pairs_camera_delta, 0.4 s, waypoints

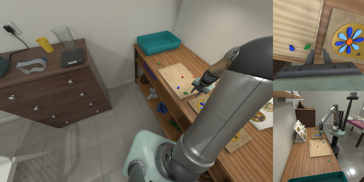R 433 18 680, 0 57 82, 63 63 -45, 29. Base. Camera 640, 0 -57 -82

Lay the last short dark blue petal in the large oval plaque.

position x=-63 y=-55 z=+58 rotation rx=+0.2 ry=-4.4 rz=-5.6 | base forward=+0 left=+0 turn_left=+0.0
